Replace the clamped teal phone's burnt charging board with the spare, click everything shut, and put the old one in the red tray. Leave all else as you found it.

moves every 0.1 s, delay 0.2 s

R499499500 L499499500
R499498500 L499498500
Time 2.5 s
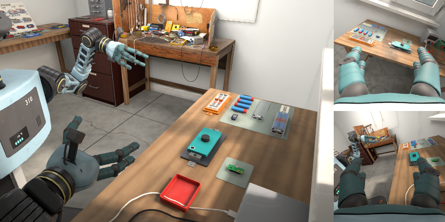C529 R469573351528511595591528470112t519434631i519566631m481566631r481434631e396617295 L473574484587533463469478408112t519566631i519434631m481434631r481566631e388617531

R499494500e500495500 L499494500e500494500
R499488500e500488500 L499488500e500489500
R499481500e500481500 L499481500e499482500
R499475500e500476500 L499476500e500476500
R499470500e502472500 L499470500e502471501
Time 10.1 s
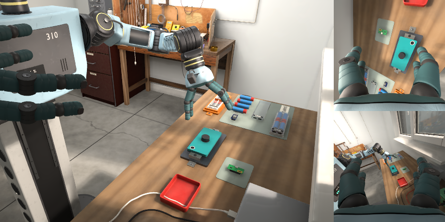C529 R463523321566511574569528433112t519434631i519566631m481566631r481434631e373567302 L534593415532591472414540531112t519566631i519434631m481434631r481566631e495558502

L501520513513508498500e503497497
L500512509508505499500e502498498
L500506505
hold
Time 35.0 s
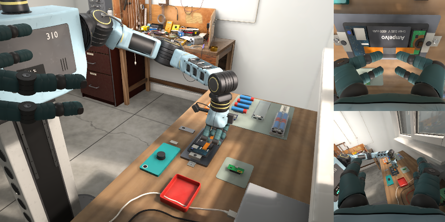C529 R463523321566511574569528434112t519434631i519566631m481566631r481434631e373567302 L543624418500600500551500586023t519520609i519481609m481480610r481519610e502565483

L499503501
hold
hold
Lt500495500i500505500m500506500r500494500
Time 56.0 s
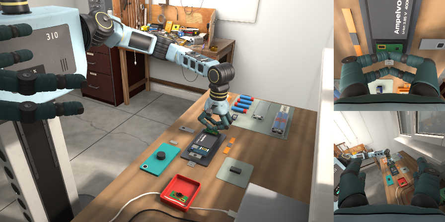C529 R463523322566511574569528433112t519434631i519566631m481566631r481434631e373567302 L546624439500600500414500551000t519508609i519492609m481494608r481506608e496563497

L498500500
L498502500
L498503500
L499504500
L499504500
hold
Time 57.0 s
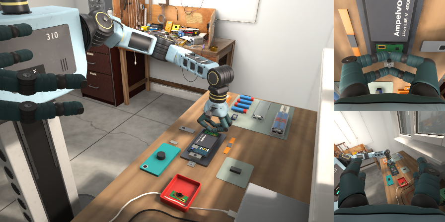C529 R463523322566511574569528433112t519434631i519566631m481566631r481434631e373567302 L546626438500600500414500551000t519508609i519492609m481494608r481506608e496564497

Lt500498499i500502498m500502499r500498499
Lt500501500i500501500m500499500r500499500
Lt500502500i500498500m500498500r500502500
Lt500505500i500495500m500496500r500505500
Lt500510500i500488500m500490500r500511500
Lt500509500i500490500m500489500r500511500
hold
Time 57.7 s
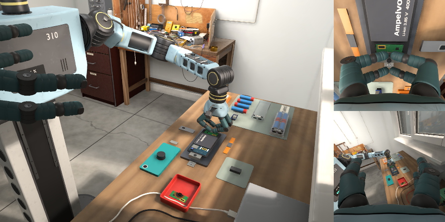C529 R463523322566511574569528433112t519434631i519566631m481566631r481434631e373567302 L546627439500600500414500551005t519511609i519489609m481491608r481509608e496564497

Lt500503500r500504500
hold
hold
L500497500
L500492500
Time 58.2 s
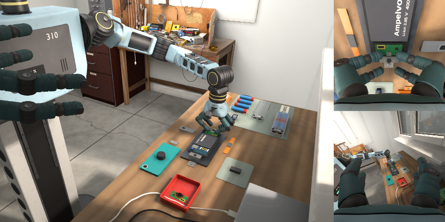C529 R463523322566511574569528433112t519434631i519566631m481566631r481434631e373567302 L546627439500600500414500551022t519519609i519481609m481481609r481518609e496564497

L501487498500504500500
L503484496500511500500
L506486491500521500500
L510492487500531500500
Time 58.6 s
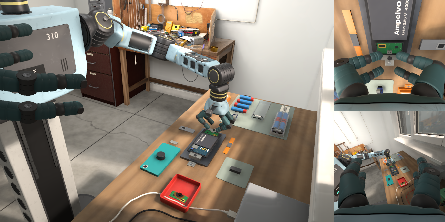C529 R463523322566511574569528433112t519434631i519566631m481566631r481434631e373567302 L547623438500600500416500555022t519519609i519481609m481481609r481518609e497563496

L513496484500539500500
L515499481500545500500
L515499480500547500500
L515499480500548500500
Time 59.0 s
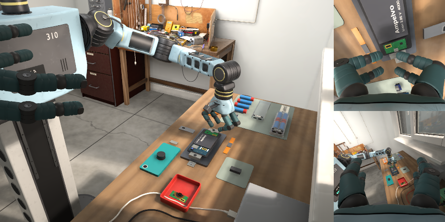C529 R463523322566511574569528433112t519434631i519566631m481566631r481434631e373567302 L551621433499600500446500584022t519519609i519481609m481481609r481518609e500564490

L515499480499548500500
L516499480499548500500
L515500481499546499500e510495474
L514500483500543499500
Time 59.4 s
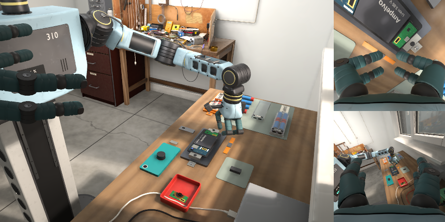C529 R463523322566511574569528433112t519434631i519566631m481566631r481434631e373567302 L556621426499600500494500600022t519519609i519481609m481481609r481518609e503565483

L511504486500536499500
L508510490500526499500
L504514494500516499500
L502514498
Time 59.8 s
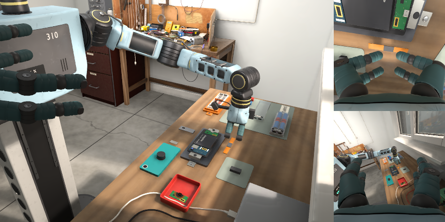C529 R463523321566511574569528433112t519434631i519566631m481566631r481434631e373567302 L561623420499600500545500590022t519519609i519481609m481481609r481518609e506563473

L500511500
L499507500
hold
L499501500500500500500
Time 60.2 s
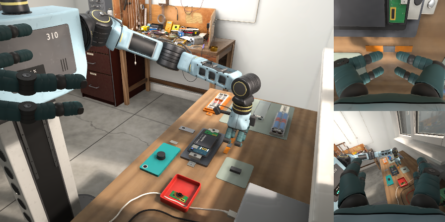C529 R463523322566511574569528433112t519434631i519566631m481566631r481434631e373567302 L562627419500600500550500586022t519519609i519481609m481481609r481518609e505564471

hold
hold
hold
L499501501
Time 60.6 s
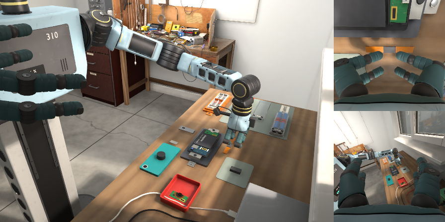C529 R463523321566511574569528433112t519434631i519566631m481566631r481434631e373567302 L562628419500600500551500586022t519519609i519481609m481481609r481518609e505565471

L499504501
L499507501
L499510501
L499509501
L499507501
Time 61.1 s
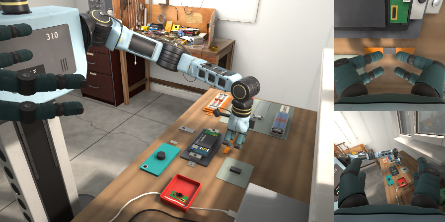C529 R463523321566511574569528433112t519434631i519566631m481566631r481434631e373567302 L562630419500600500550500586022t519519609i519481609m481481609r481518609e505565470

hold
hold
hold
Lt500495500i500505500m500504500r500496500
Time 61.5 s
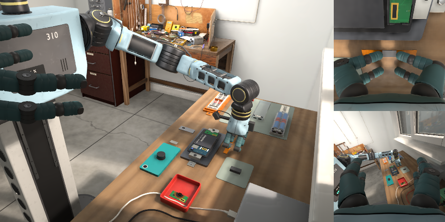C529 R463523321566511574569528433112t519434631i519566631m481566631r481434631e373567302 L562632419500600500550500586022t519519609i519481609m481481609r481518609e505566470

hold
Lt500495500m500504500r500496500
Lt500495500i500505500m500504500r500496500
Lt500501500i500499500m500504501r500496501
Lt500499499i500502499m500501500r500499500
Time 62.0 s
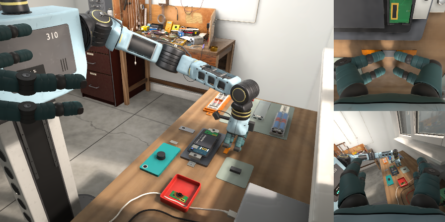C529 R463523322566511574569528433112t519434631i519566631m481566631r481434631e373567302 L562631419500600500550500586015t519515610i519484609m481485609r481514609e505566470

Lt500497497i500505496m500502498r500498498
Lt500497498i500505498
Lt500496498m500502498r500498498
hold
L500498501
L499496501
L499490500
L498482500
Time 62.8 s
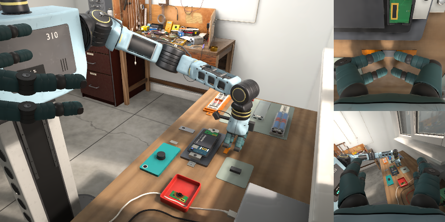C529 R463523321566511574569528434112t519434631i519566631m481566631r481434631e373567302 L562631419500600500550500586015t519515609i519484609m481489607r481511607e505566470

L493477500
L483476499
L470483498i500506496
L458492497
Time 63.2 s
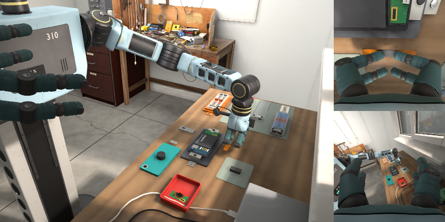C529 R463523321566511574569528434112t519434631i519566631m481566631r481434631e373567302 L561627419500600500550500586015t519515609i519484610m481489607r481511607e505565472

L456499497
L464502498
L476503499
L488503499
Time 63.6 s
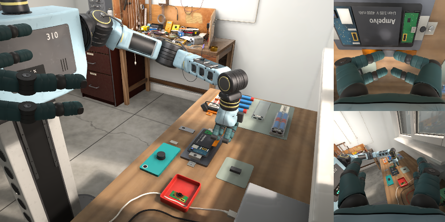C529 R463523322566511574569528434112t519434631i519566631m481566631r481434631e373567302 L547623418501600500550499586015t519515609i519484610m481489607r481511607e503565481

hold
hold
hold
L499500501
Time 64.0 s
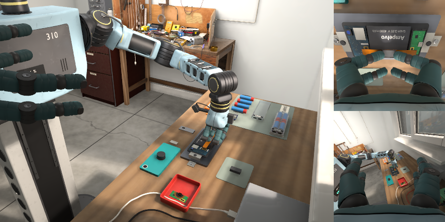C529 R463523321566511574569528434112t519434631i519566631m481566631r481434631e373567302 L543624418500600500550500586015t519515609i519484610m481489607r481511607e502566482

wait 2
L499500501
L499501501
L499503501
L500505501
L500505501
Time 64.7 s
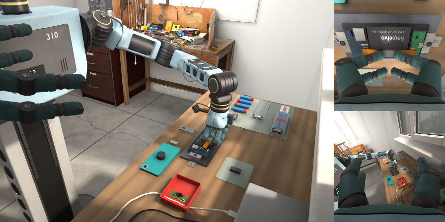C529 R463523321566511574569528433112t519434631i519566631m481566631r481434631e373567302 L543624418500600500550500586015t519515609i519484610m481489607r481511607e502566482

L499505501
L499505501
L499506501
L499508501
